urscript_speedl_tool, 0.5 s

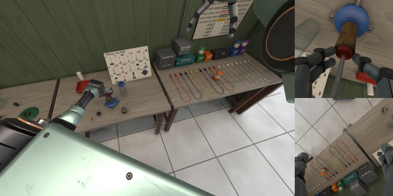R 228 195 448, 0 100 0, -93 0 37, 126, tips 0 -75 146, 12 74 147, -12 74 147. L -325 729 567, -6 90 44, -89 16 -44, 28, tips 0 23 145, 12 -23 146, -12 -22 146. Base. Camera 865, 0 81 58, 100 0 0

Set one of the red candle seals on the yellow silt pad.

speedl(in_tool([0.000, 0.000, 0.000, 0.00, 0.00, 0.00]), a=5) # right
rq_move(0) # right
set_thumb([0.000, 0.000, 0.000]) # right
set_index([0.000, 0.000, 0.000]) # right
set_middle([0.000, 0.000, 0.000]) # right
speedl(in_tool([-0.017, -0.006, -0.035, 0.00, 0.00, 0.00]), a=5) # left
rq_move(239) # left
set_thumb([0.000, -0.007, -0.001]) # left
set_index([0.000, 0.008, -0.001]) # left
set_middle([0.000, 0.007, 0.000]) # left
set_base([0.000, 0.000, 0.000])
